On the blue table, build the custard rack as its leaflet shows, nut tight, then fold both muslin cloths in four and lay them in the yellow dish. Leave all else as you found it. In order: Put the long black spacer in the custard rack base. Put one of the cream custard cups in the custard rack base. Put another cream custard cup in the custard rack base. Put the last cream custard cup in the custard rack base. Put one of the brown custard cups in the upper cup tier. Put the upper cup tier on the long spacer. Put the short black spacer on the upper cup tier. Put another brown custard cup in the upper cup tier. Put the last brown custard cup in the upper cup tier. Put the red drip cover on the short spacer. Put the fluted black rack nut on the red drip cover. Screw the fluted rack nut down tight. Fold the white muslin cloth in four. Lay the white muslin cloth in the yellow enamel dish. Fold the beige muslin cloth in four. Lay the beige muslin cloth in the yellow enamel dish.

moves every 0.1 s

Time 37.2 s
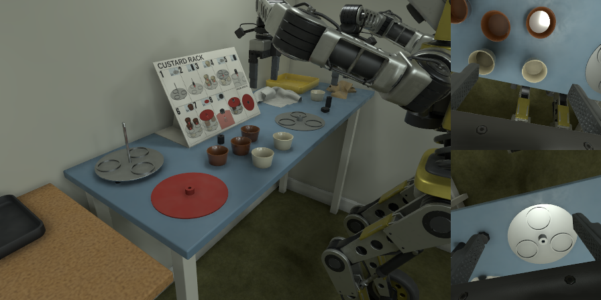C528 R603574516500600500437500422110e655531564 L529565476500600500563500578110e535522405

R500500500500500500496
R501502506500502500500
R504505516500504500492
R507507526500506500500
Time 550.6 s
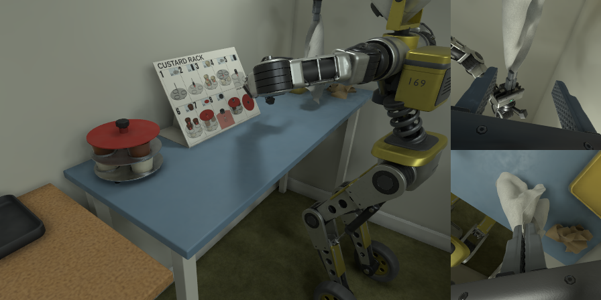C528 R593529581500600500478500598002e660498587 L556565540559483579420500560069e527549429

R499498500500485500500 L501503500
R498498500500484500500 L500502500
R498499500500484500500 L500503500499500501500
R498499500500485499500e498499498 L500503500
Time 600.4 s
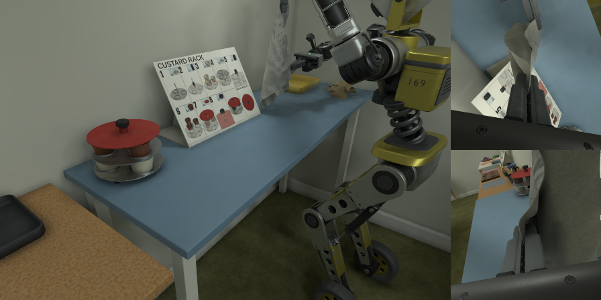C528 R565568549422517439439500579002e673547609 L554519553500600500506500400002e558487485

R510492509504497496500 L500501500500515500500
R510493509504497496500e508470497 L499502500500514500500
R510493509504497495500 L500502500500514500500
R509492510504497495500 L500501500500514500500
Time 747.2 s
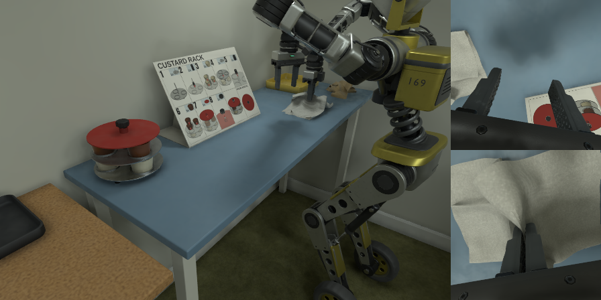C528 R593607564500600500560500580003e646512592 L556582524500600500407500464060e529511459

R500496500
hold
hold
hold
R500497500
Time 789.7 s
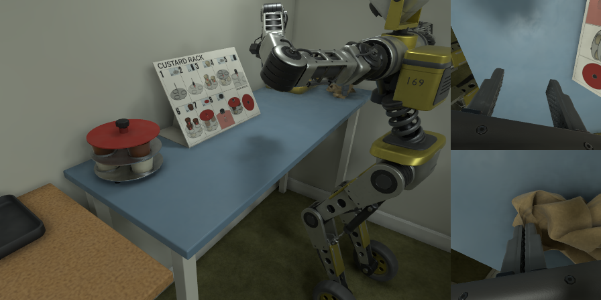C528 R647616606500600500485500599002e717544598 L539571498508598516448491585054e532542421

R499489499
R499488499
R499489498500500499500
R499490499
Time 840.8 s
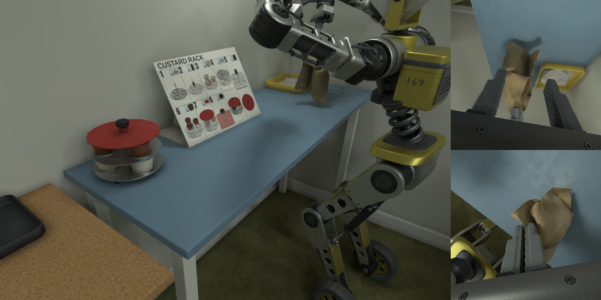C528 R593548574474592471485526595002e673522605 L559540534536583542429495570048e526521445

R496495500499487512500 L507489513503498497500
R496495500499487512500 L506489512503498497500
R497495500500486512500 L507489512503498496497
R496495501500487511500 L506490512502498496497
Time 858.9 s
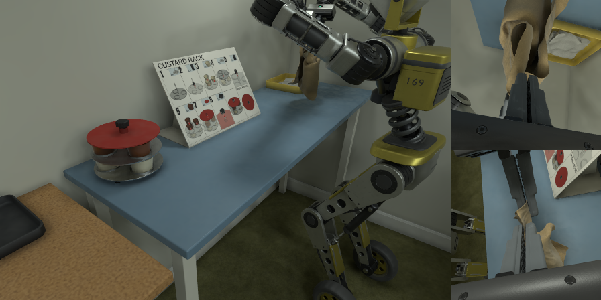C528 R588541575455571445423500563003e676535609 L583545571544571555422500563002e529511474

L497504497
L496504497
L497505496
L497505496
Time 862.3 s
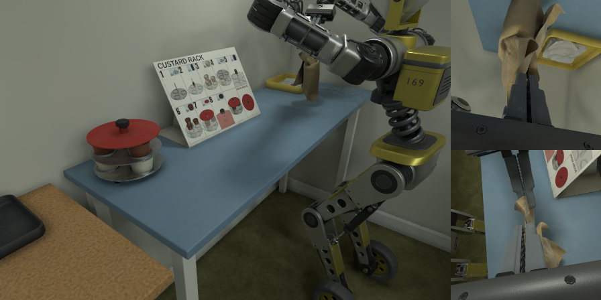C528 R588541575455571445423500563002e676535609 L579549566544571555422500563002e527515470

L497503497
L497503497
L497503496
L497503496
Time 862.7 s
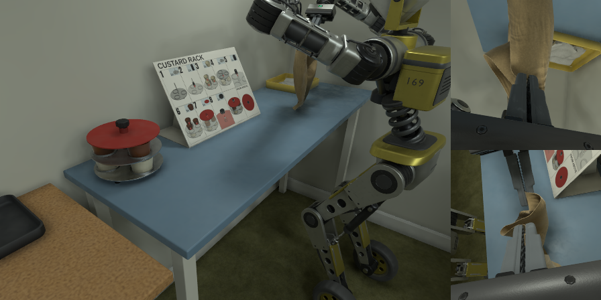C528 R588540575455571445423500563002e676535609 L578551565544571555422500563002e526516468

L497502496
L497502497
L497502497
L498502498
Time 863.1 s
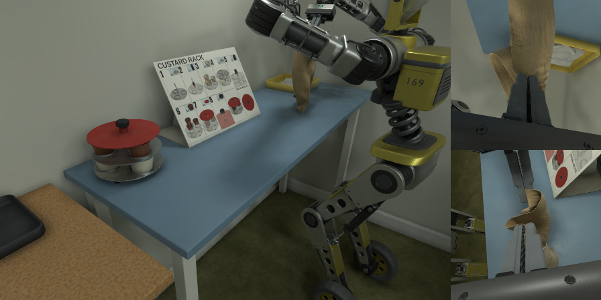C528 R588540575455571445423500563002e676535609 L576552563544571555422500563002e526517466

L499502498
hold
hold
hold
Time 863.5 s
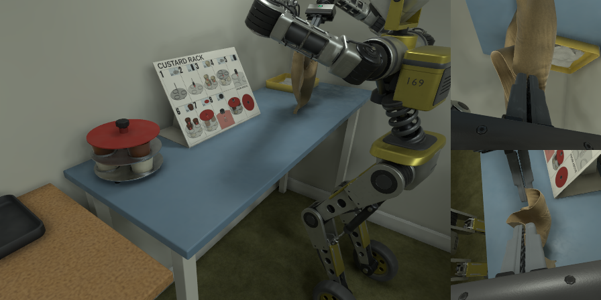C528 R588540575455571445423500563002e676535609 L576552563544571555422500563002e525517466

hold
hold
hold
hold
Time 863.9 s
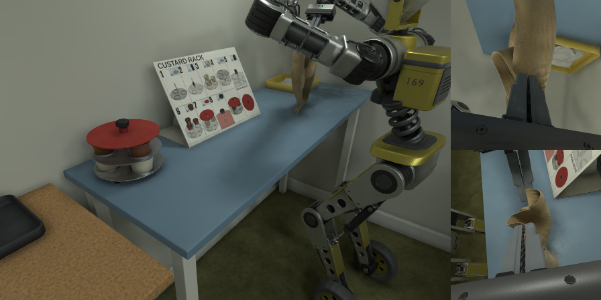C528 R588540575455571445423500563002e676535609 L576552563544571555422500563002e525517466

hold
hold
hold
hold
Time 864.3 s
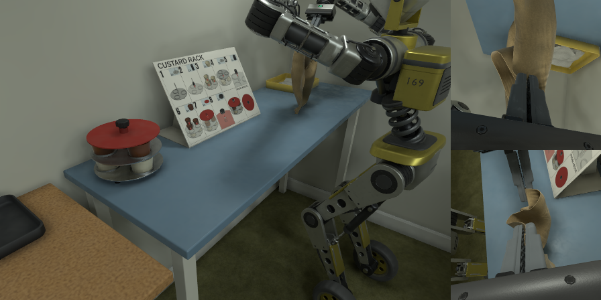C528 R588540575455571445423500563002e676535609 L576552563544571555422500563002e525517466

hold
hold
hold
hold
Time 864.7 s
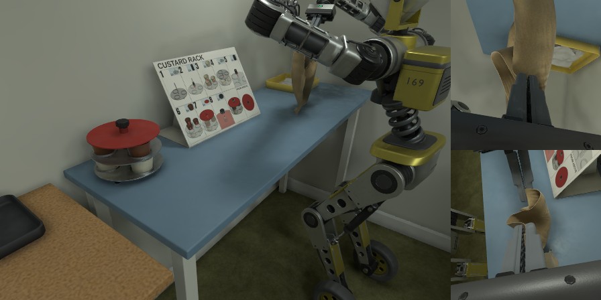C528 R588540575455571445423500563002e676535609 L576552563544571555422500563002e525517466

R500500500500500500490
hold
hold
hold
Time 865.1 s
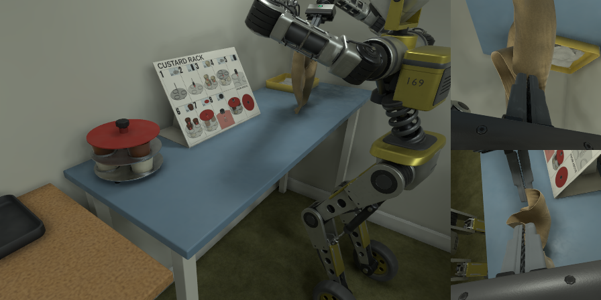C528 R588540575455571445423500563002e676535609 L576552563544571555422500563002e525517466

hold
hold
hold
R502499504 L498497499498500502500
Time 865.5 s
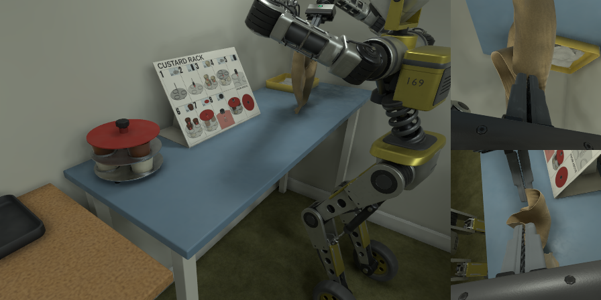C528 R588540575455571445423500563002e676535609 L576552563544571555422500563002e525517466

R504498509501499499500 L495494498496500504500
R505497513502499498500 L494491497494499505500
R505497515503500498500 L492490496493499506500
R506497516503500498500 L492489496492500506500e509484506
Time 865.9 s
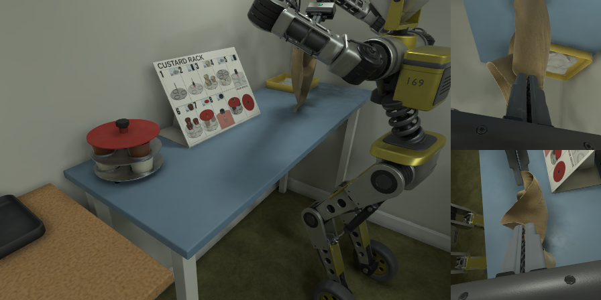C528 R590539580457573447422500563002e677534609 L573549562538578549422500562002e527513467

R507497516503500498500 L492489496492501506500
R507497516503500498500 L492489496492500506500
R506497516503500498500 L492489496492500506500
R506496516502500498500 L492489496492500507500
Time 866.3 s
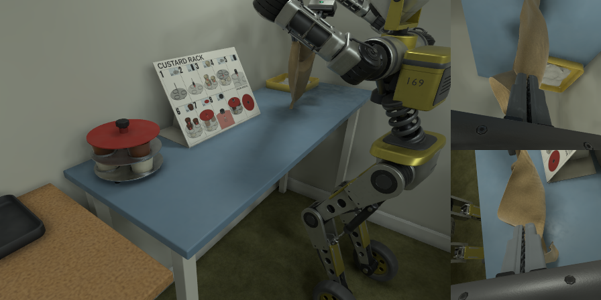C528 R593538588460577450422500563002e677533609 L570544560531587539422500563002e531507471

R506496517502500498500 L491488496492500507500
R506497517503499498500 L491488495492500506500
R506497516503499498500 L492489495492500506500
R506497514503500498500 L493490496493500506500
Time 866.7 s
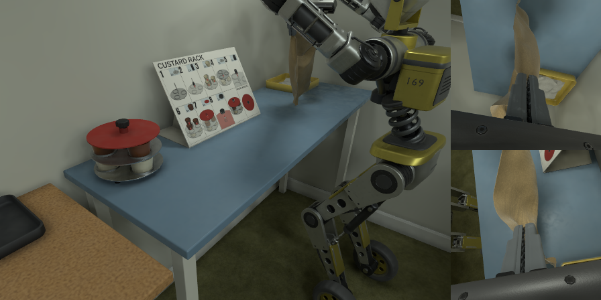C528 R596536595462580453422500562002e676531608 L566539558522594528422500563002e535502474

R505498512502500498500 L494491497494500505500
R503498509502500499500 L495494497495500504500
R502499507501500499500 L496496498497500503500
hold
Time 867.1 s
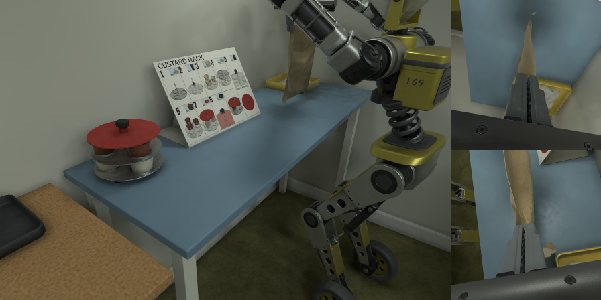C528 R598536599464582455422500562002e676530608 L564536557516597521422500563002e538500477

hold
R500500500 L500500500
hold
hold
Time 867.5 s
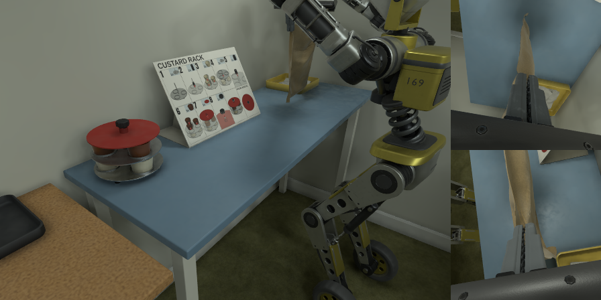C528 R598536599464582455422500562002e676530608 L564535556516597521422499563002e538500477

hold
hold
hold
hold
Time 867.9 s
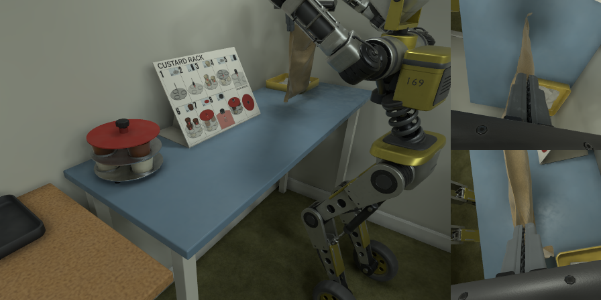C528 R598536599464582455422500562002e676530608 L564535556516597521422499563002e538500477

hold
hold
hold
hold
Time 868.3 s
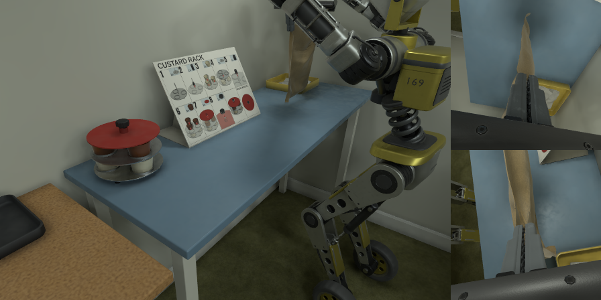C528 R598536599464582455422500562002e676530608 L564535556516597521422499563002e538500477

hold
hold
hold
hold
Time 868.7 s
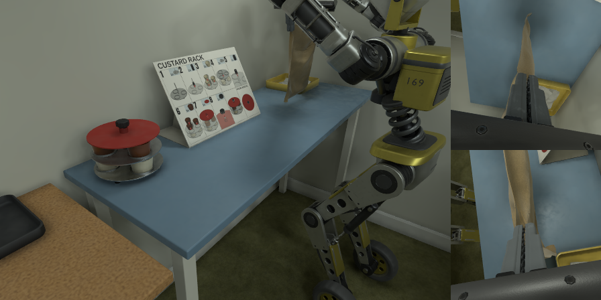C528 R598536599464582455422500562002e676530608 L564535556516597521422499563002e538500477

hold
hold
hold
hold
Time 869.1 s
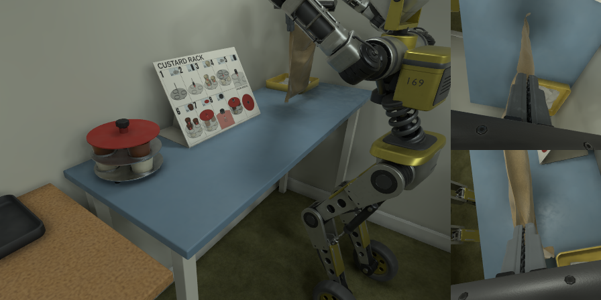C528 R598536599464582455422500562002e676530608 L564535556516597521422499563002e538500477

L500500500499500500500
R501500501 L499500499
R502500502 L498500497499500500500
R502500502 L497500496499500501500
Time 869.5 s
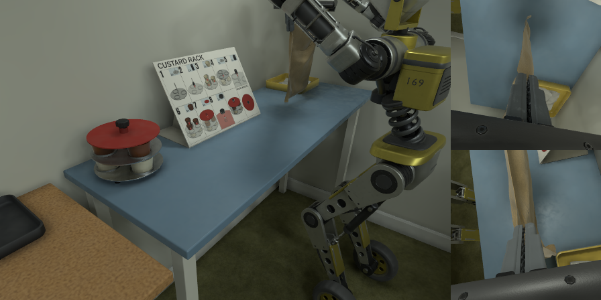C528 R598536600464582455422500562002e676530608 L563535556516597519422500563002e538500477

R502500503 L496500496498500501500
R503500503501500500500 L496500495498500501500
R503500503 L497500496499500501500
R502499502 L497500496499500501500
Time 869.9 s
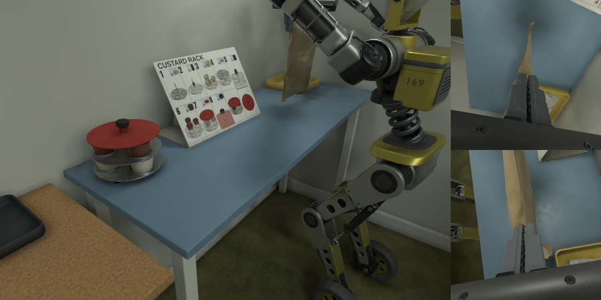C528 R600536601464582455422500562002e677530608 L562535554514597517422500563002e538500476

R501499502500501500500 L498500497
R501500502 L498500498499500501500
hold
hold
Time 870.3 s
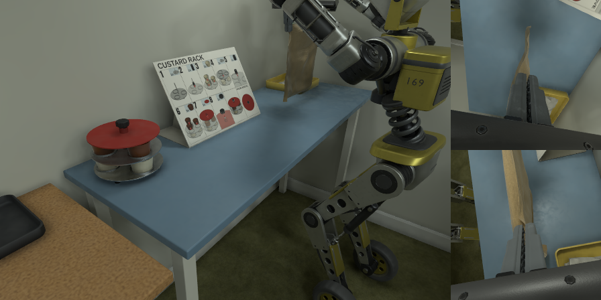C528 R600535602464582456422500563002e677530608 L561536553513598516422500563002e538500476

hold
hold
hold
hold
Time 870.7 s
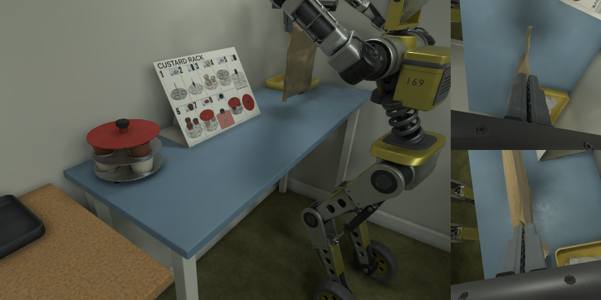C528 R600535602464582456422500563002e677530608 L561535553513598516422500563002e538500476

hold
hold
hold
hold
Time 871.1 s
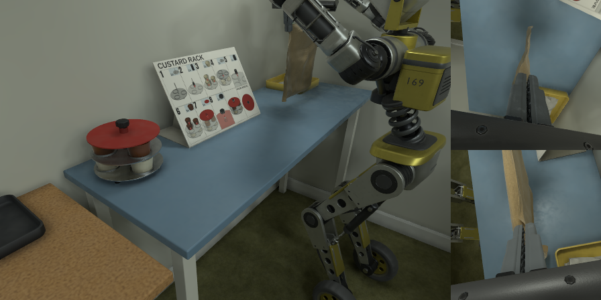C528 R600535602464582456422500563002e677530608 L561535553513598516422500563002e538500476

hold
hold
hold
hold
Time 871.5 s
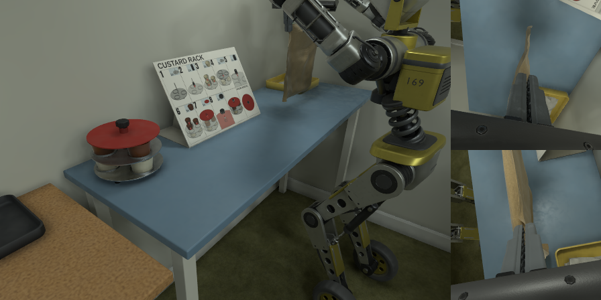C528 R600535602464582456422500563002e677530608 L561535553513598516422500563002e538500476

hold
hold
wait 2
R499504500 L498504500
R497509501501500499500 L497508500
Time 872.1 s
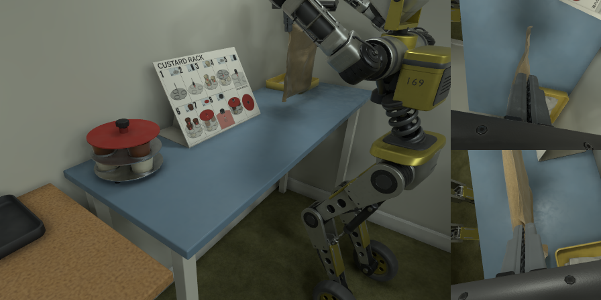C528 R600536602464582456422500563002e677530608 L561536553513598516422500563002e538500476

R496511501 L496510500
R496511501501499499500 L496509500
R497510501 L496509500e499501498
R497510500501500499500 L497509500
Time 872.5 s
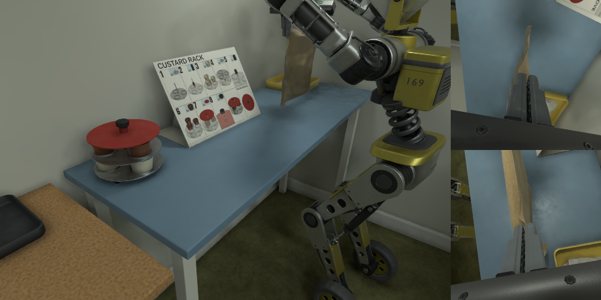C528 R598541602465583456422500562002e677532608 L559540553513598516422500563002e537501475

R499510499 L498508500
R500510499501500499500 L499509499
R502512497 L502511497
R505514495502500499500 L505513494
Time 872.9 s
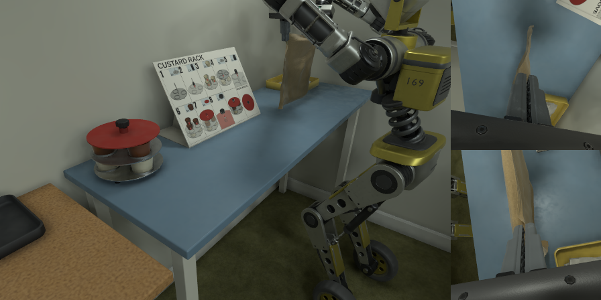C528 R598545602466584457422500563002e678534609 L559544553513598516422500563002e536502474

R508514493502500499500 L508514492
R510514492501500499500 L509514491
R510514491501500499500e514503500 L510514491
R510513491502500499500 L510514491
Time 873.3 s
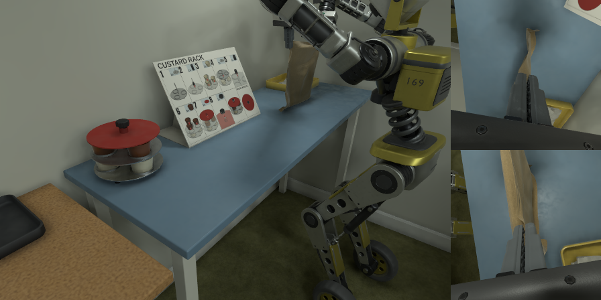C528 R601551598467585459422500563002e684537609 L562550549513598516422500563002e534504472

R510513492502500498500 L510513491
R510514492 L510513492
R510514492501499499500 L510514492
R510514492502499499500 L510514491
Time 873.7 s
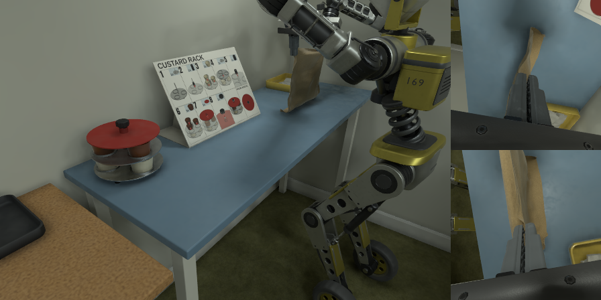C528 R606558594469587462422500562002e689539609 L567557545513598516422500563002e533505469

R510514491502500498500 L510513491
R510513491 L510513492e500500496
R510513492501500499500 L510514492e500499496
R511514492501500499500 L510513491e499500497
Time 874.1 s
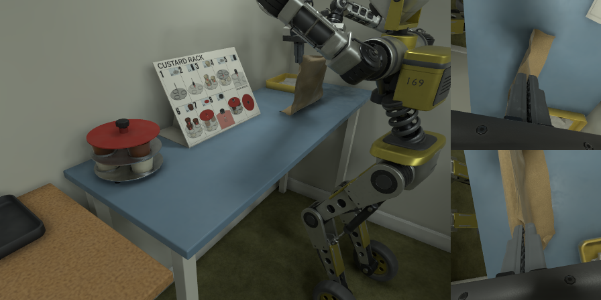C528 R610564590471588464422500563002e694541608 L572563541513598516422500563002e532505468

R511514492502500499500 L509513491e499501497
R510513492 L510513492
R510513492501500499500 L510513492
R510513493501500498500 L510513492
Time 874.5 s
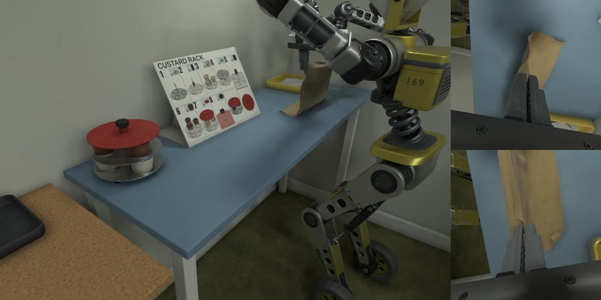C528 R615570586472590466422500563002e699543607 L576569538513598516422500563002e532505467

R510513492 L510513492
R510513492502499499500 L510513492
R511513492502500499500 L510513492
R511514493501500499500 L510513492
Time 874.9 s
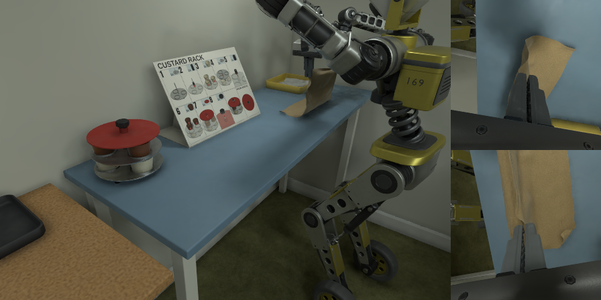C528 R619576583474591468422500563002e703545605 L580575534513598516422500563002e532506468

R510514493501500499500 L510513492
R510513492502500499500 L510514492
R510513492 L510514492
R511513492501500498500 L510513492e503496505
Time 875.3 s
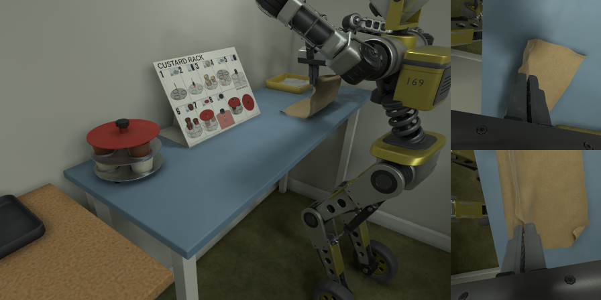C528 R624582579475592469422500563002e708547604 L585581530513598516422500563002e532506470

R510513492 L510513492
R510512493501500499500 L510512492
R506508496 L506507495
L502502498
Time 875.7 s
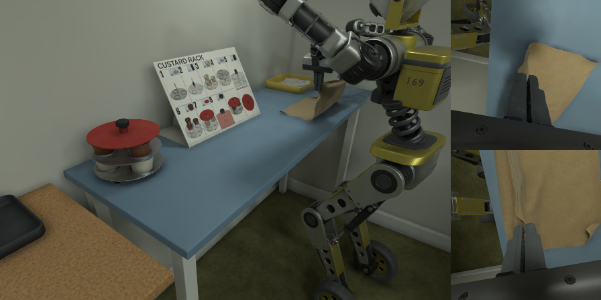C528 R628587576476593471422500563002e711548602 L589586527513598516422500563002e533504472

hold
hold
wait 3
R493491505 L493492505
R487483510 L486483510
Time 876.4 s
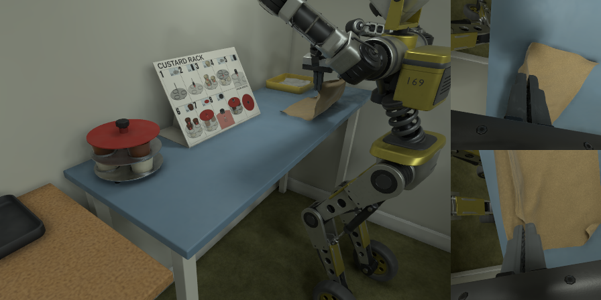C528 R627586577476593470422500563002e710547603 L588585528513598516422500563002e533505471

R484480511 L483480512
R484480511500500501500e484492506 L484480512
R485480512499500501500e486491505 L485480512
R485481511 L484481511
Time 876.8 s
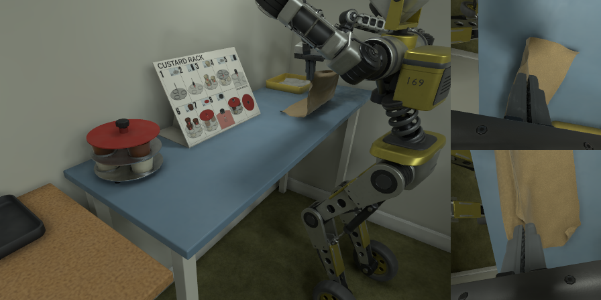C528 R620577582476592470422500563002e703544606 L581576534513598516422500563002e532506468

R484481511 L484481511
R484480511500500501500 L484481512
R484480511 L484481512e502497499
R484480512499500501500 L484481511
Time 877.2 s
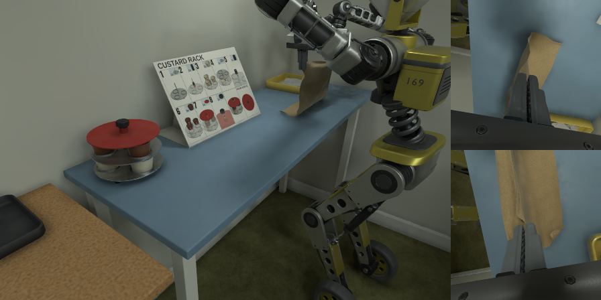C528 R613568587475592469422500563002e694541608 L573567539513598516422500563002e532506467

R484481511 L485481511
R485481511 L485481512
R484482511500500501500 L483481512
R482482511 L482482511
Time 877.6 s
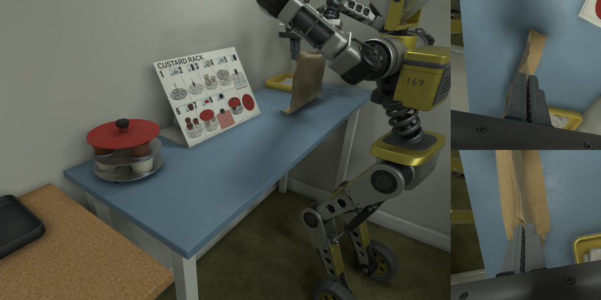C528 R606559592474591468422500563002e686538609 L566558544513598516422500563002e532505468

R481484510 L481485510
R480486509500500500500 L480486509499500501500
R479487509 L479487509
R478488508 L479488509499500501500e502497506
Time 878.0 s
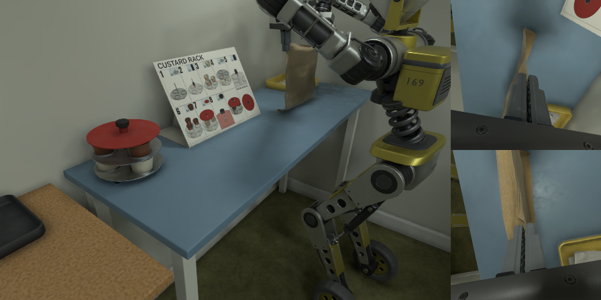C528 R598553596474591467422500562002e676534609 L559553548513598515422500563002e533505471

R478489508 L478489508499500501500e503497507
R478489508 L478488508499500501500
R478488508 L478489508499500501500
R478488508 L478489508499500501500
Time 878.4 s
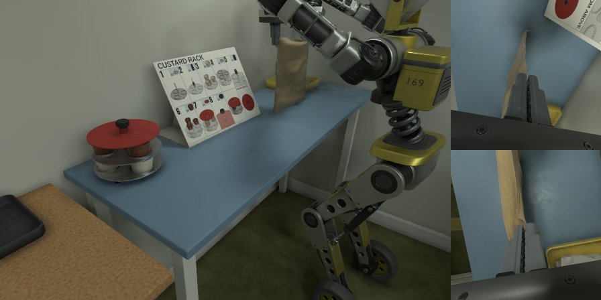C528 R588548600474591467422500562002e665530607 L549547551512598513422501563002e534505474

R478489508 L478489508499500502500
R478489509 L478488509499500502500
R478489509 L478489509499500501500
R479491508 L479492508499500501500
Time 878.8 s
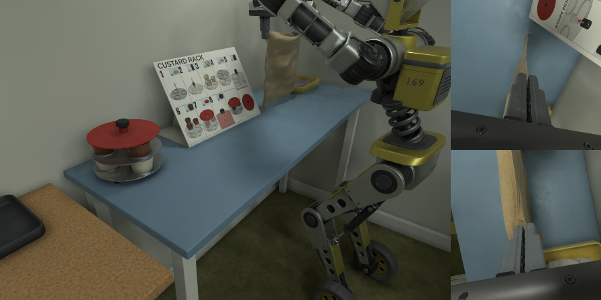C528 R577543604474591467422501562002e653525602 L538542556510599512422500563002e535505479

R485496505 L485497506
R491502503 L491502504
R495504503 L495504503
R495506503 L495505503
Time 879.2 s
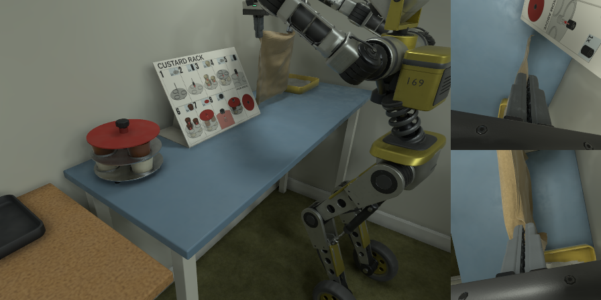C528 R573542606474591467422500563002e647524599 L533542558509599511422500563002e535506482

R494506503 L494506503
R495506503 L495506502
R497504502 L497503501
hold
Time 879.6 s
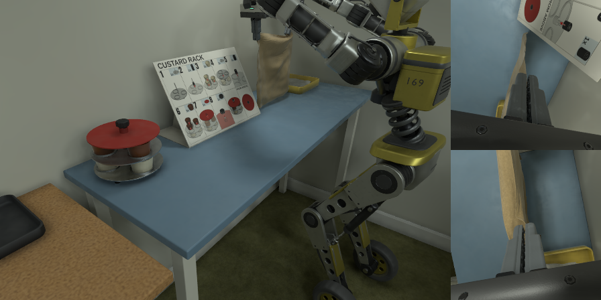C528 R571545607474591467422500563002e645525598 L531544559509599511422500563002e534507483

L500500500
hold
hold
hold
